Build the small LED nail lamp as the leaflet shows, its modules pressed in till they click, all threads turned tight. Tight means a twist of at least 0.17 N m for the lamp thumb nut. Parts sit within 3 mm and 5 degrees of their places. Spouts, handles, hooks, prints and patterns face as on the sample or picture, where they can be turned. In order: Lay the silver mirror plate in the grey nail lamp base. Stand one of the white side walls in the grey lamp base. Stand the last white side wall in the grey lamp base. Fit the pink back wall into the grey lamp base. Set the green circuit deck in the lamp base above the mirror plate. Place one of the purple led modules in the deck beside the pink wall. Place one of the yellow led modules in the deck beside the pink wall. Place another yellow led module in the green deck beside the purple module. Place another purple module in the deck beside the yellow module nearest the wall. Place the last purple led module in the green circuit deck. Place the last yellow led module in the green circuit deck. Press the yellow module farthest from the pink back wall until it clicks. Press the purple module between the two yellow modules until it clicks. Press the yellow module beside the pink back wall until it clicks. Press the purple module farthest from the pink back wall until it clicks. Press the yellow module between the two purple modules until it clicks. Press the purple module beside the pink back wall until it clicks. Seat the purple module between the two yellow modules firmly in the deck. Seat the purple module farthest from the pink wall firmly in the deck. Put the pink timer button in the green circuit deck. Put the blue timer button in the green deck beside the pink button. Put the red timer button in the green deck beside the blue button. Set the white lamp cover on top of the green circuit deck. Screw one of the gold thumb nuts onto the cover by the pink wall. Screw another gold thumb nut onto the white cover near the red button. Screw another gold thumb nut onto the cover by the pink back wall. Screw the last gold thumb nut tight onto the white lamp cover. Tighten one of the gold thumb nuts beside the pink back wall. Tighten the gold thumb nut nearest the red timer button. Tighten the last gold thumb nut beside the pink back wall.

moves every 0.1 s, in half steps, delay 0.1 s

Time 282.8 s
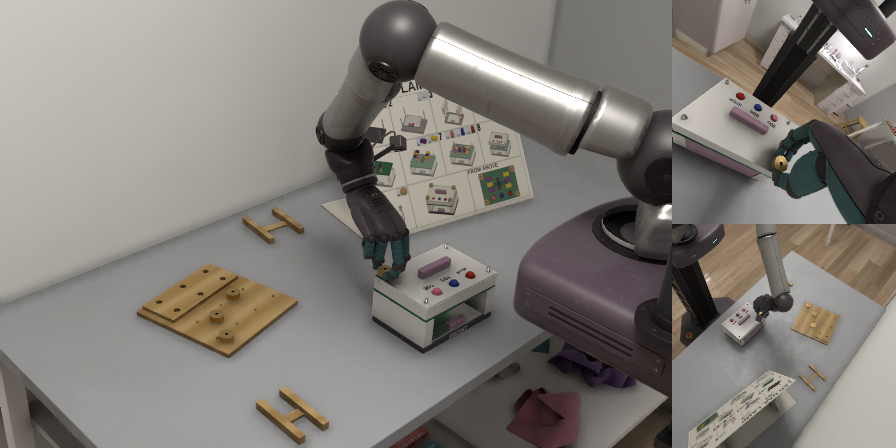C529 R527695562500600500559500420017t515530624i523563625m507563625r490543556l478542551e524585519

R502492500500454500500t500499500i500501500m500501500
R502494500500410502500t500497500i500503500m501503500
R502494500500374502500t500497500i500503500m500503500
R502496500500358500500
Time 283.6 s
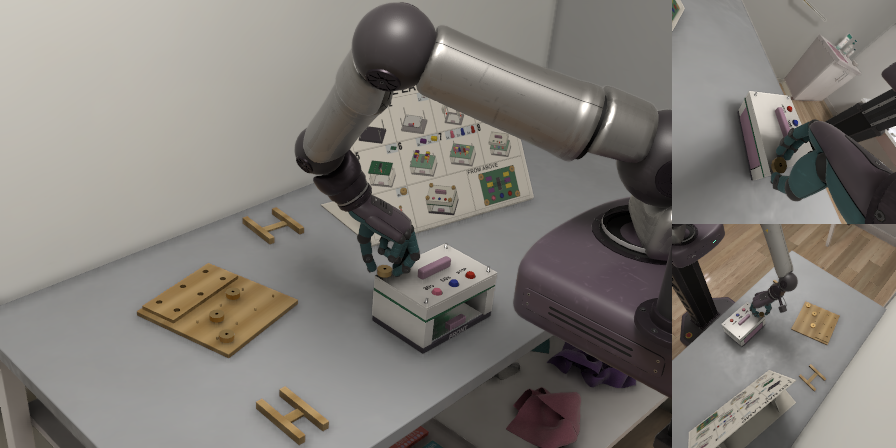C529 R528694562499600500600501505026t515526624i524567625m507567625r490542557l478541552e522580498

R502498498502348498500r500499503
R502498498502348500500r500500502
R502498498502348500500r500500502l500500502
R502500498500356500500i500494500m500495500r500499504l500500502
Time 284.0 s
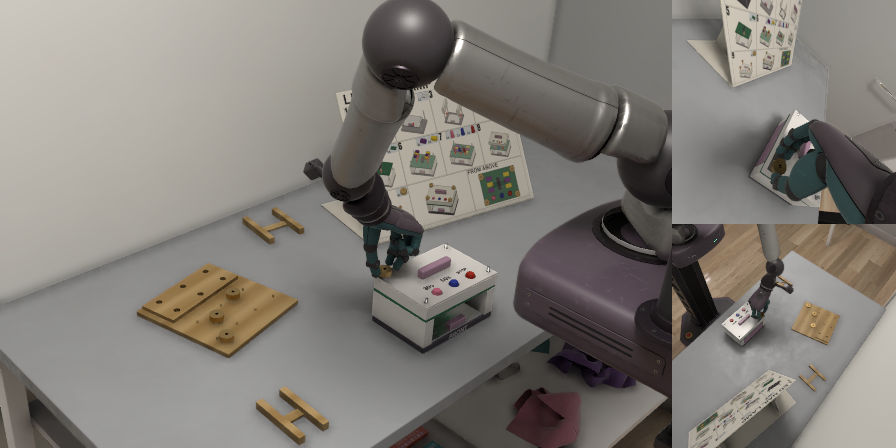C529 R528694563500600500563500578027t515526624i524568626m506568625r490541562l479539558e525574484

R503504493500394500500
R503506493m500495500
R503506495t500504499i500499499m500500499
R502504498500500502500t501510498i499496498m500498498r500500498l500500498
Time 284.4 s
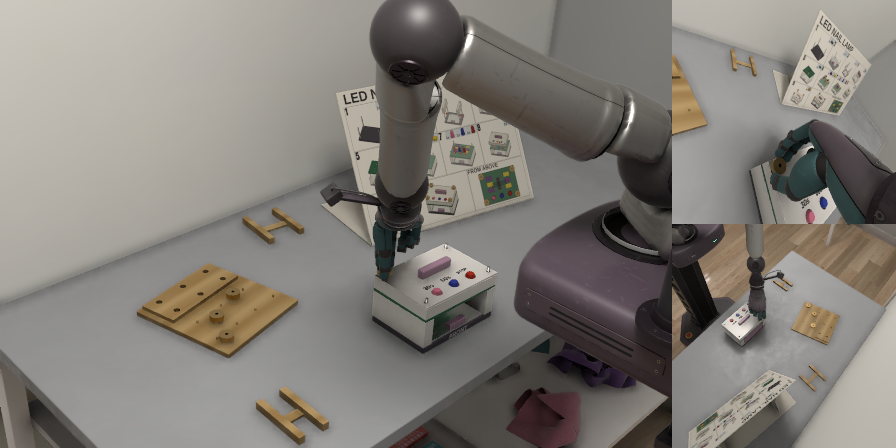C529 R528694562500600500504500600022t515526624i524562626m506563625r490540566l479539560e526572482

R502500500500544502500t501514497i499494498m500496498r500500497l501500497
R500500502500590502500t500509498i499495499m500497499
R500500502500626500500t501509498r500500497l501501497e492514510
R502500500500644500500t502511497m499497499r500500497
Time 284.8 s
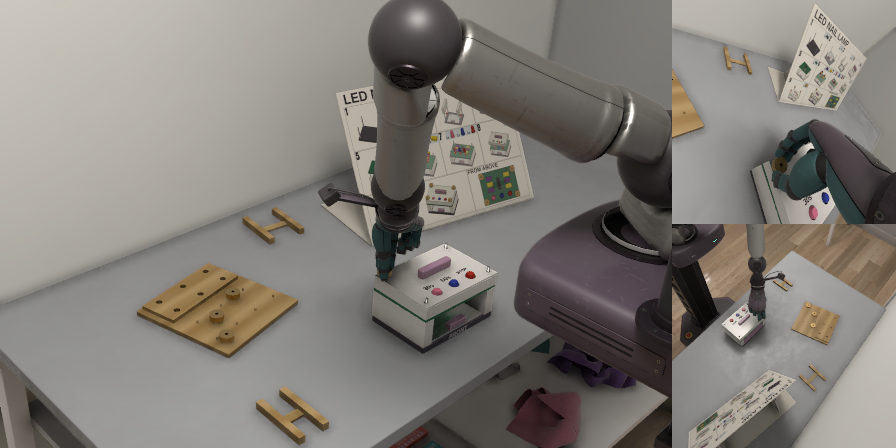C529 R527695562499600500520500598018t514528624i524561625m507562624r490540564l479539557e525573481

R502500500498650500500t504513497i499496499m499496499l500500498
R502498500498652500500t504514497r500500497l500500498
R502498500498652500500l500500498
R502498500498652498500i499495498r500500497l500501498
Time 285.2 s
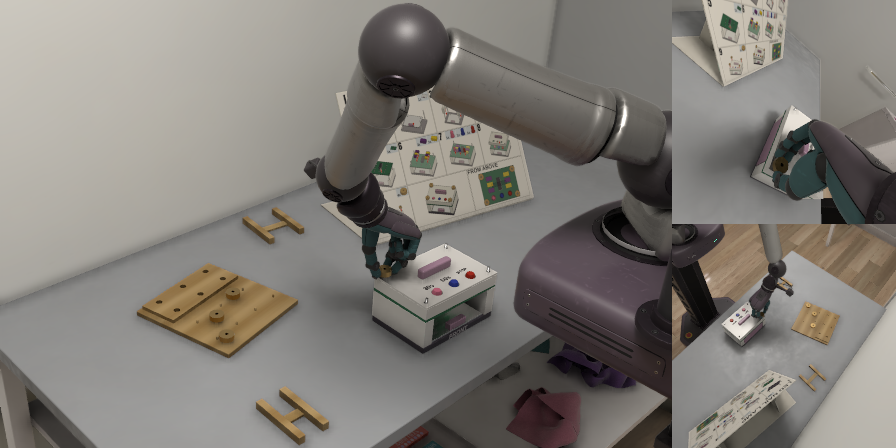C529 R527695562499600501578500563018t513529624i523561625m506562624r491540561l479540555e523578487

R502500500498652498500t504512497m500495498r500501498l500501498
R502500500498652500500
R502500502498652500500
R502498502496644501500t502509498i500495499m500496499r499501499
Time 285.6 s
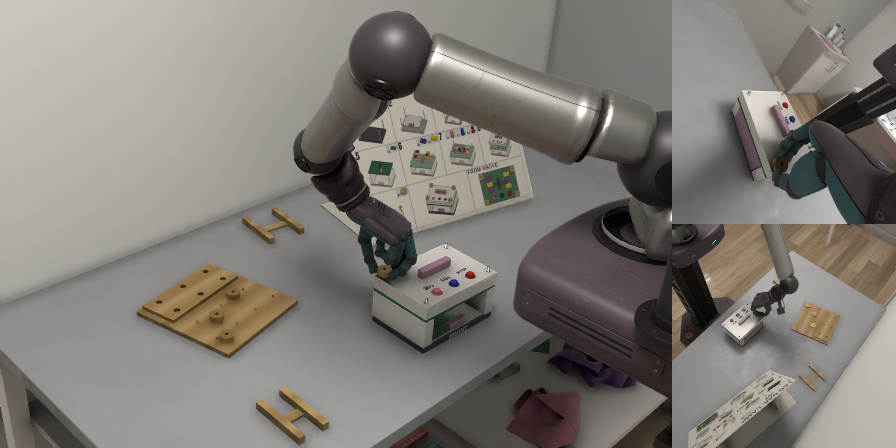C529 R527695562500600501597500474017t515530624i523562625m506563625r491541558l479541552e521584504

R502494502496606501500t500503500i500498500m500499500r499500500
R500492500498554500500t499499500i500501500m500501500r500499500
R500492500500480502500t500497500i499503500m500503500
R502494498500418502500t500497500i499503500
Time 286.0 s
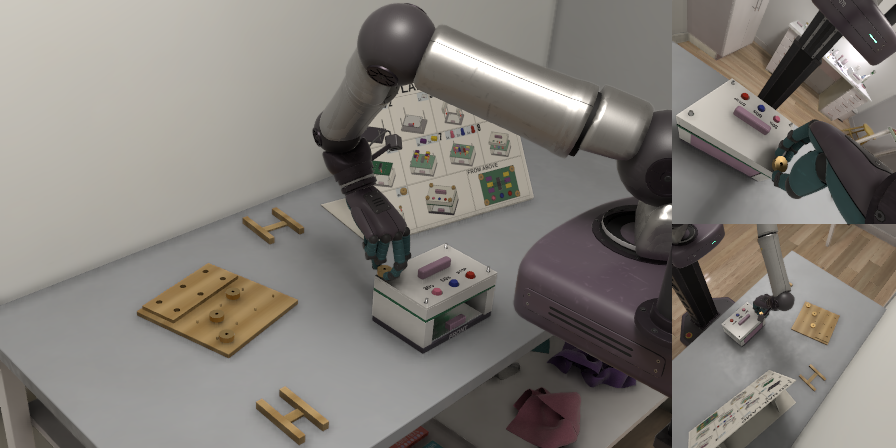C529 R528694562500600500563500422019t514529624i524563626m506564625r490541557l479541552e524586517

R502494498500376500500m500502500
R502496500500358500500m500501500
R502498502500352498500t501499500i501502500m500501500r500500502l500500503
R502498502500350498500r500501505l500499503
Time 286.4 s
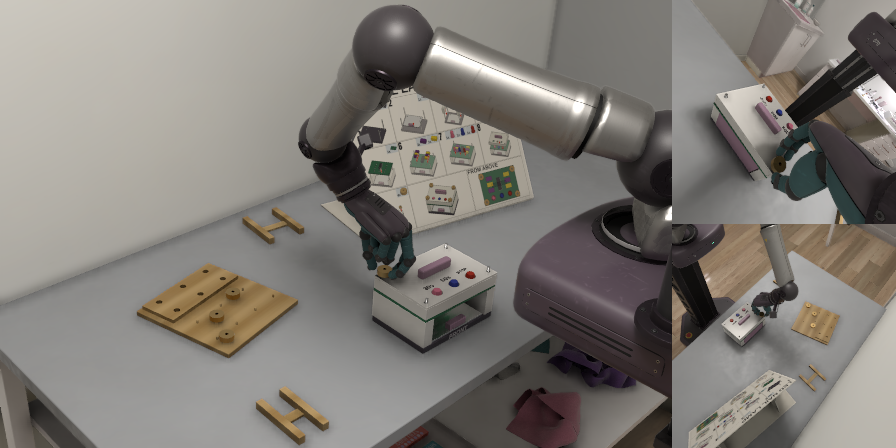C529 R527694562499600500594501465025t514527624i523566626m506567625r491540558l479541552e522583506

R502498500502348498500
R504498499502348500500m500501500r500499503l501498503
R504498497502348500500r499500502l501498503
R504498497502348500500r499500502
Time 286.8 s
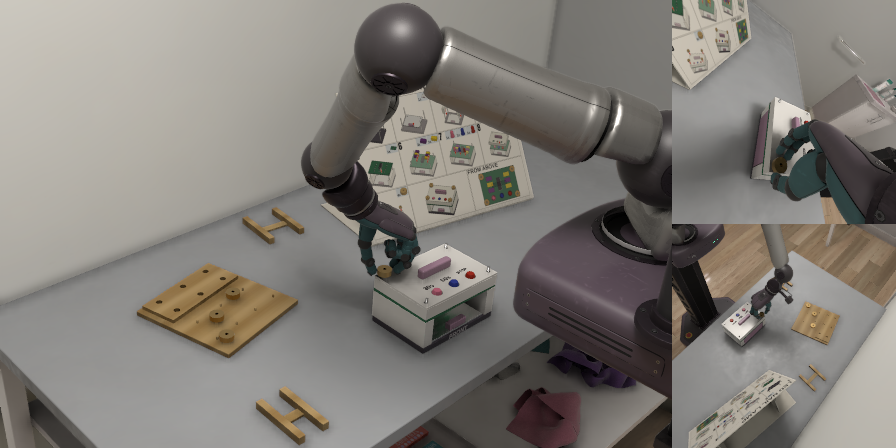C529 R527694563499600500589501545026t515526624i524568626m506567625r491540562l479540555e523578490

R502498498502348500500r500500502l500500502
R502498498500356500500t500505500i500494500m501496500r500500503l500501502
R503502495500394500500t500501500r500500502l500501502
R505506495m500495500
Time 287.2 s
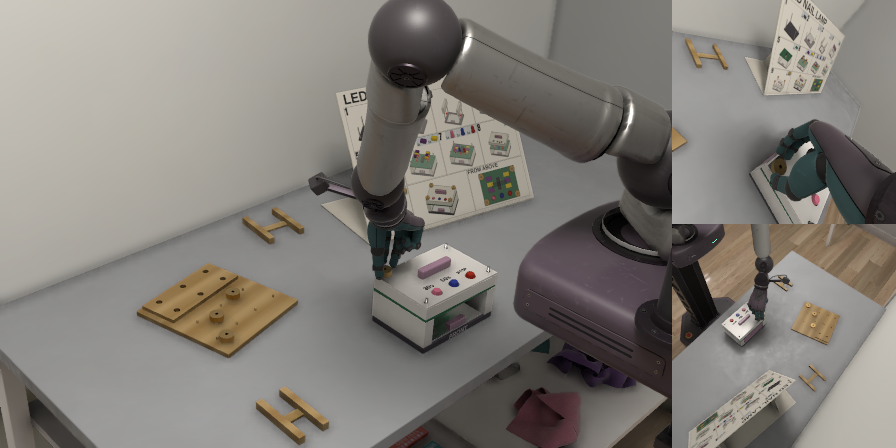C529 R527694563500600500536500593027t515525624i524568626m506568625r490540564l479538558e526572482

Rt500503499i500499499m499500500
R504504499500498500500t500508498i499498499m500499499r500500499l500500499
R502502500500544500500t500511497i499496498m500498498r500500497l500500497
R500500502500590500500t500507499i499497499m500498499l501500497
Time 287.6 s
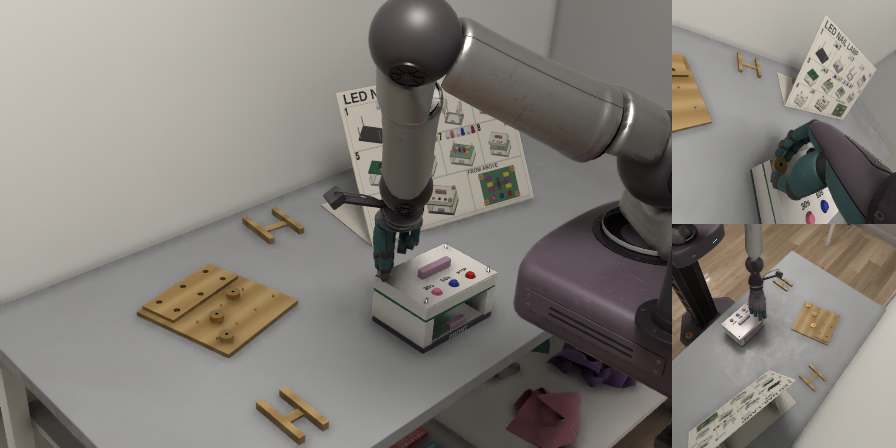C529 R527695562500600500502500600020t516528624i524563625m506564625r490540566l479539559e526573482

R502500502500626500500t500507498i500497499r500500497e489520508
R502500500500644500500t502509498i500497500m500498500r500500497l501501498
R502500500500650500500t503511497l501500498
R502498500500652500500t504512497i499496499m500497499r500500497l500500498
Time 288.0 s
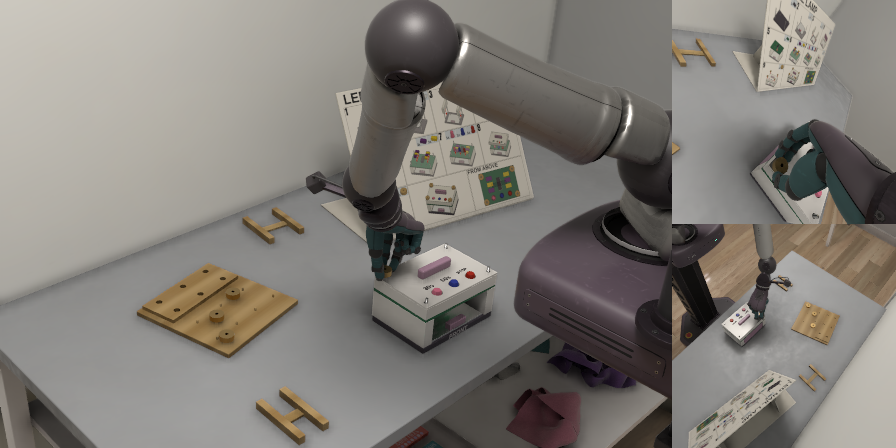C529 R527695563499600500555500583018t513528624i524561625m506563624r490540562l479539556e524575483

R502498500498652500500t504513497m500496498r500500497l500500498
R502498500498652500500i499495498l500500498
R502498500498652500500t504513497i499494498m500495498r500501497l500501498
R502500500498650500500m500494498l500501498
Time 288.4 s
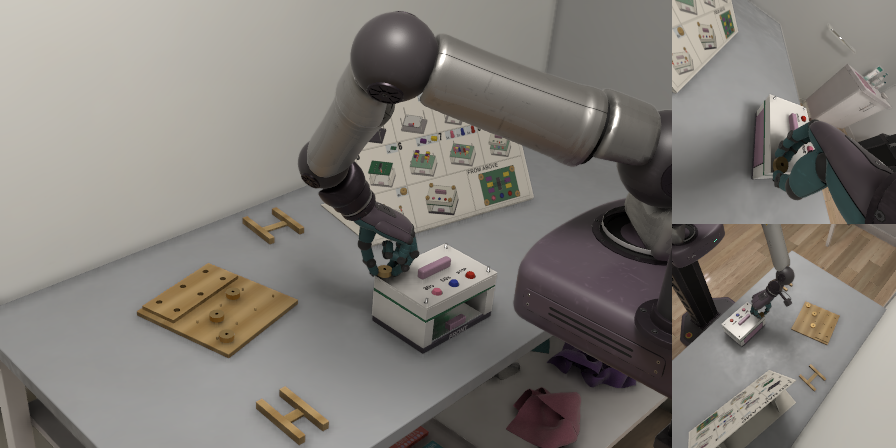C529 R527695562499600501599501515017t514530624i524561625m506564624r490540559l479540553e521582494

R502498500498636500500t505512497
R502498500496618501500
R502498500496594501500r500501499l500501499
R502498502498572500500
